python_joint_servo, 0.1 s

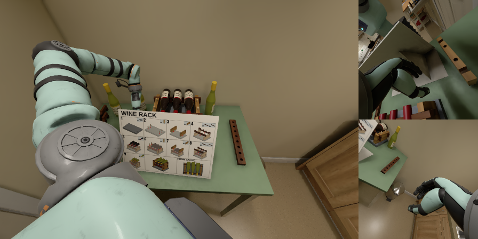R joints 47 103 -27 140 110 -70 59, 344 -256 352, 0 0 -100, 92 38 0, 26, tips 12 20 105, 20 59 105, 6 59 105. L joints 74 98 -109 80 -74 98 6, 287 543 165, 4 7 -100, 56 83 8, 36, tips 13 -15 104, 20 -63 105, 5 -64 105. Torso joints 369. Base. Head 42 46. Camera 64 55 640, 50 46 -73, 67 -75 -2
right.servo_j([0.813, 1.806, -0.466, 2.449, 1.912, -1.223, 1.026])
right.gripper.move(0.026)
right.move_thumb(0.012, 0.020, 0.105)
right.move_index(0.020, 0.059, 0.105)
right.move_middle(0.006, 0.059, 0.105)
left.servo_j([1.293, 1.704, -1.897, 1.399, -1.293, 1.712, 0.100])
left.gripper.move(0.036)
left.move_thumb(0.013, -0.015, 0.104)
left.move_index(0.020, -0.063, 0.105)
left.move_middle(0.005, -0.064, 0.105)
torso.move(0.369)
base.move(0.000, 0.000, 0.000)
head.move(0.728, 0.800)

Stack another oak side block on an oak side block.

right.move_thumb(0.013, 0.020, 0.105)
right.move_middle(0.005, 0.059, 0.105)
left.servo_j([1.245, 1.735, -1.890, 1.395, -1.195, 1.639, 0.200])
head.move(0.727, 0.800)
